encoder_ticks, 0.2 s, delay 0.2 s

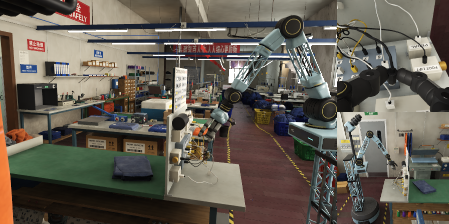R joints -11 24 -13 127 -10 4 -58, 685 -35 344, 44 -11 -89, 37 93 7, 9, tips 0 -18 175, 30 95 176, 0 14 176, -30 95 176. Torso joints 712. Base. Camera 876 1412 702, 4 -99 -15, -100 -5 3
1924,2323,1896,3492,1939,2088,1387,9,0,-18,175,30,95,176,0,14,176,-30,95,176,712,0,0,2048

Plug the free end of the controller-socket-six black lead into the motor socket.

1937,2349,1935,3436,1918,2119,1360,0,0,3,166,30,95,176,0,-15,160,-30,95,176,712,0,0,2048
